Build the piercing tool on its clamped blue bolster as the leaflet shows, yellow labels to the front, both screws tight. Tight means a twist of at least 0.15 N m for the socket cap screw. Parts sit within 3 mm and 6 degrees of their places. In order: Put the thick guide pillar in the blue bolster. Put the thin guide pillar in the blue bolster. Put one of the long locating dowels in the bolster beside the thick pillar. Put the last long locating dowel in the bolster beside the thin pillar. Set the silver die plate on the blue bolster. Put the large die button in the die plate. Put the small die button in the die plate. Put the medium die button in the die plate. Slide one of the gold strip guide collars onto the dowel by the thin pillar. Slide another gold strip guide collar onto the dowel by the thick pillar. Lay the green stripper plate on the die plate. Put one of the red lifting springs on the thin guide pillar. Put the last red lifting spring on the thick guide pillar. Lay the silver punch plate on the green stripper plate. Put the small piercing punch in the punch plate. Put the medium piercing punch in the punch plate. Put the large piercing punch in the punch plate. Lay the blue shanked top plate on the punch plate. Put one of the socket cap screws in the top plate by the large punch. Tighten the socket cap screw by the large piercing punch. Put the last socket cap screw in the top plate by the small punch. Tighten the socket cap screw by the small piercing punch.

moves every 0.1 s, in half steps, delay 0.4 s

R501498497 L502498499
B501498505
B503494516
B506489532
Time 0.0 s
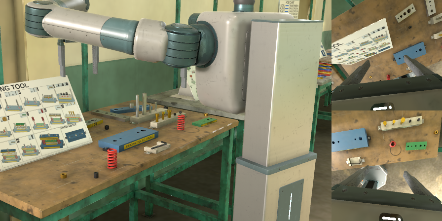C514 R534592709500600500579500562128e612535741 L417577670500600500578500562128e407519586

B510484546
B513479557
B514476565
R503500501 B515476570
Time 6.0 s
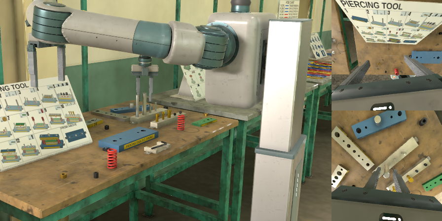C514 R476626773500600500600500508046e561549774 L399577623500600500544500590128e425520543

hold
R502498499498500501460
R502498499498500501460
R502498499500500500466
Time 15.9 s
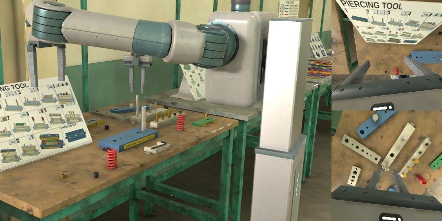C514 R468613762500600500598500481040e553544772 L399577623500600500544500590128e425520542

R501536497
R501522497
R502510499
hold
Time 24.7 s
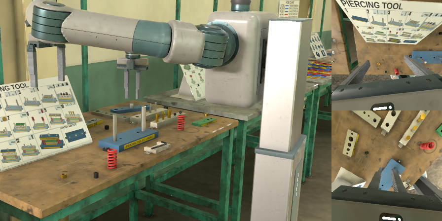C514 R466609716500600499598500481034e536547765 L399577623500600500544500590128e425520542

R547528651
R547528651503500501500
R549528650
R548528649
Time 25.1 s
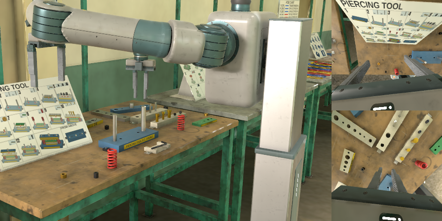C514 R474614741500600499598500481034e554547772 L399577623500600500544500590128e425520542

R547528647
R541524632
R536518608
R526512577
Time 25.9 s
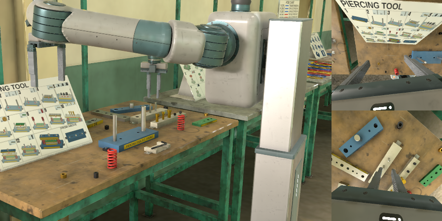C514 R488623787500600499598500481034e572548775 L399577623500600500544500590128e425520542

hold
hold
hold
hold
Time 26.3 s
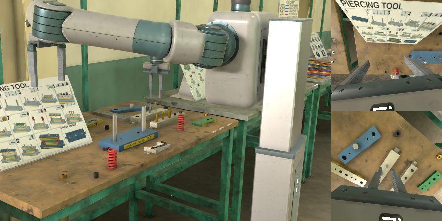C514 R490624793500600499598500481034e573548775 L399577623500600500544500590128e425520543

hold
R499496494
R499494494
Re488496499
R500496496
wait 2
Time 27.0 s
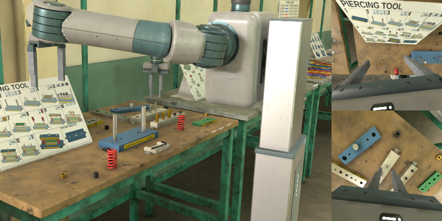C514 R490624793500600500598500481034e573548775 L399577623500600500544500590128e425520543

hold
R503508496
R503522496
R504540495
R503552496
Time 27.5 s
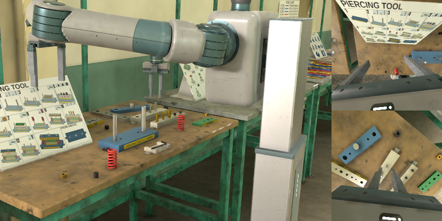C514 R489624793500600500598500481034e573548775 L399577623500600500544500590128e425519542

R503554496
R503546496
R501532497
R502522499
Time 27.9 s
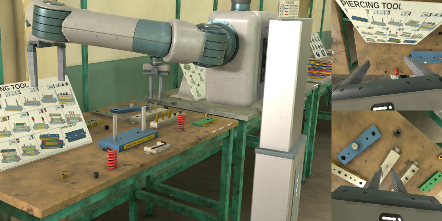C514 R490627793500600500598500481034e573549775 L399577623500600500544500590128e425519542

R502510499
hold
hold
hold
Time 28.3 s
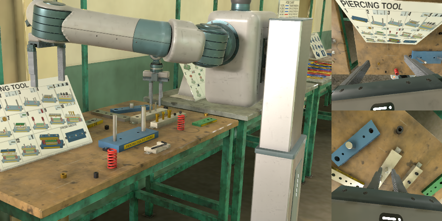C514 R490635792500600500598500481034e572552775 L399577623500600500544500590128e425519542

R501498497500500500466
hold
hold
hold
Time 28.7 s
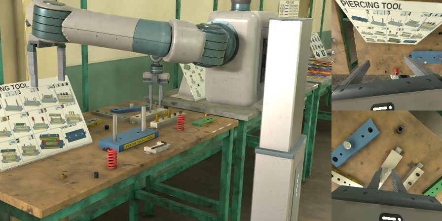C514 R490637793500600500598500481034e572553775 L399577623500600500544500590128e425519542

R501494497
R501482497
R501466497
R502446499
R502428495
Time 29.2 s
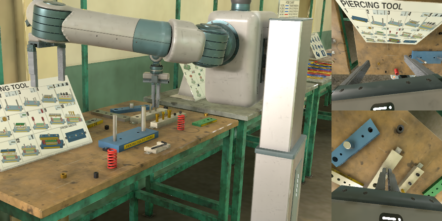C514 R490637793500600500598500481008e572553774 L399577623500600500544500590128e425519542

R498408474
R493396447
R485398415e493464504
R482410388e483468502
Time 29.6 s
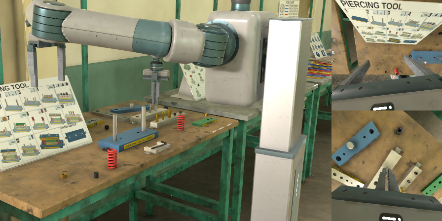C514 R490632793500600500598500481008e573551775 L399577623500600500544500590128e425519542

R479428364
R477442352
R476454346499500498500
R474460342
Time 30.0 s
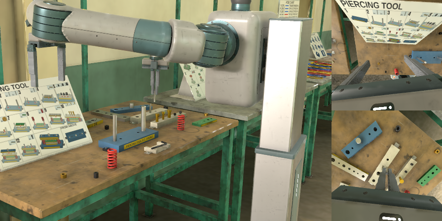C514 R488617784499600500598501481008e574546776 L399577623500600500544500590128e425519542

R476462341
R476464341
R476466341500500500500e408492478
R476466341e400492473
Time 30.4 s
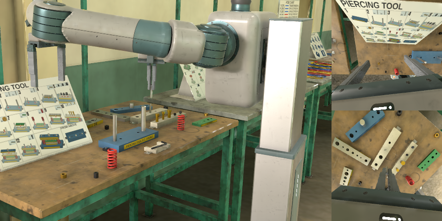C514 R484608761500600500598500481008e570543776 L399577623500600500544500590128e425520543

R476468341e396488468
R476474341
R476486341
R477504347
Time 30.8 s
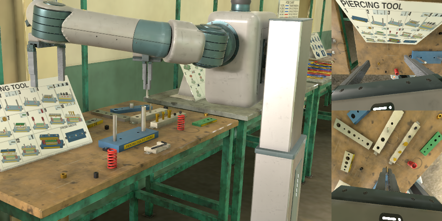C514 R480602737500600501598500481008e558542773 L399577623500600500544500590128e425520543

R481538372
R487572405
R493606443
R499624471
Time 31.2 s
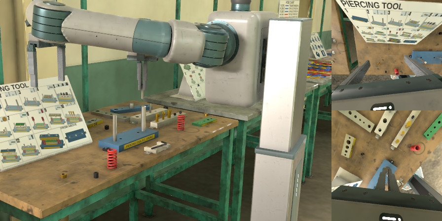C514 R476599711500600501598500481008e541541768 L399577623500600500544500590128e425519543

R502618490
R503596496
R502564499
R502540499
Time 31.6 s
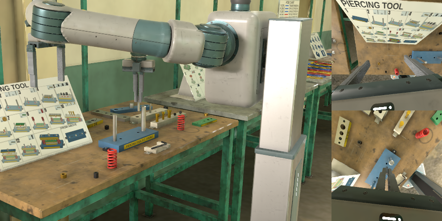C514 R473611697501600501598500481008e528547761 L399577623500600500544500590128e425519542

hold
hold
hold
hold
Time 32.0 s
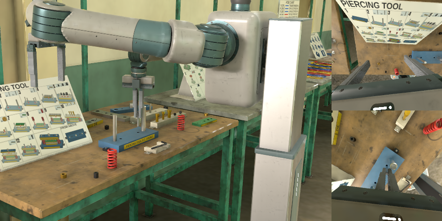C514 R473626696500600500598500481008e529557759 L399577623500600500544500590128e425519542

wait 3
R504498500
R505500502
hold
hold
R502498499
hold
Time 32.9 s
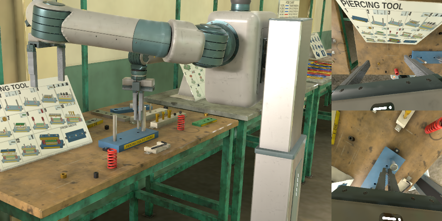C514 R473627696500600500598500481008e530559759 L399577623500600500544500590128e425519542

hold
hold
hold
hold
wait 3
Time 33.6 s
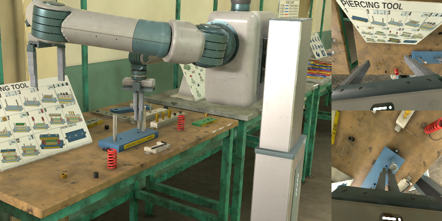C514 R473628696500600500598500481008e530559759 L399577623500600500544500590128e425519542

R502508499
R502518499497500499500
R502524499e502510499
R500524500e502510499
R500528500498500501500e504512500
R502532499
R502530499
R502522499
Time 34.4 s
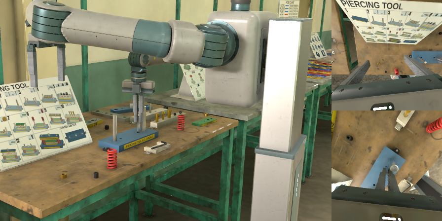C514 R473631696501600499598499481008e530560759 L399577623500600500544500590128e425519542

hold
hold
hold
hold
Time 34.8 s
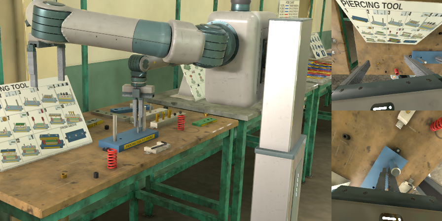C514 R473635696500600499598499481008e531562759 L399577623500600500544500590128e425519542

R502500499500500500526
hold
hold
hold
R503496501
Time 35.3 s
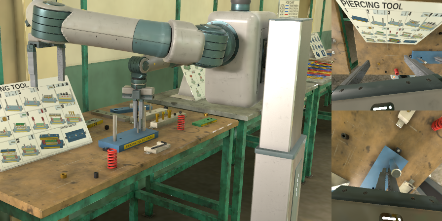C514 R473637696500600499598500481008e531563759 L399577623500600500544500590128e425519542

R503484501
R503466501
R502432499
R502402499
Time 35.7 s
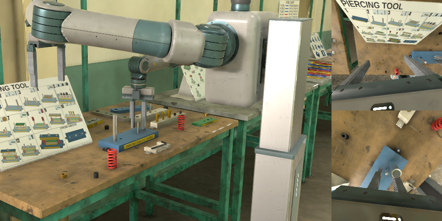C514 R473637696500600499598499481034e531563759 L399577623500600500544500590128e425519542

R500374504
R501362515
R493372544
R489396578
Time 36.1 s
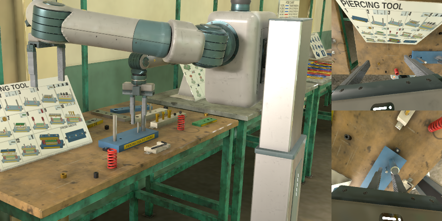C514 R473631696500600499598499481034e531561759 L399577623500600500544500590128e425519542

R486434613
R488468637
R492498650e569486534
R497516655
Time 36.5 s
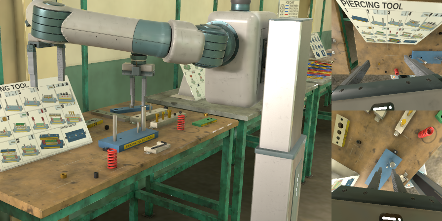C514 R472610700500600499598500481034e530550761 L399577623500600500544500590128e425519542

R504530656503500501500
R512538654
R520544652
R526546651
